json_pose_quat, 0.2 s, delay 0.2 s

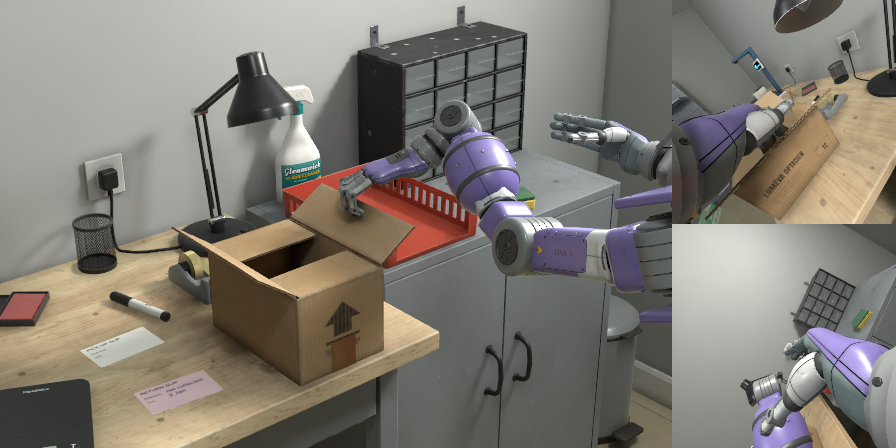R 475 36 357, 48 86 17, 88 -48 -8, 96, tips 15 -12 123, 21 106 124, 4 106 125, -13 107 122. L 658 312 191, 7 27 -96, -23 -93 -28, 0, tips 64 -96 80, 23 -80 105, 5 -84 111, -14 -78 105. Camera -928 1204 998, 81 -42 -41, -47 -88 -2
{"right": {"position": [0.475, 0.036, 0.357], "rotation": [0.412, -0.567, -0.302, -0.646], "gripper": 0.096, "thumb": [0.015, -0.012, 0.123], "index": [0.021, 0.106, 0.124], "middle": [0.004, 0.106, 0.125], "ring": [-0.013, 0.107, 0.122]}, "left": {"position": [0.658, 0.312, 0.191], "rotation": [0.139, -0.983, 0.118, -0.018], "gripper": 0.000, "thumb": [0.064, -0.096, 0.080], "index": [0.023, -0.080, 0.105], "middle": [0.005, -0.084, 0.111], "ring": [-0.014, -0.078, 0.105]}}

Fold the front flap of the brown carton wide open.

{"left": {"position": [0.653, 0.315, 0.214], "rotation": [0.139, -0.984, 0.113, -0.018]}}
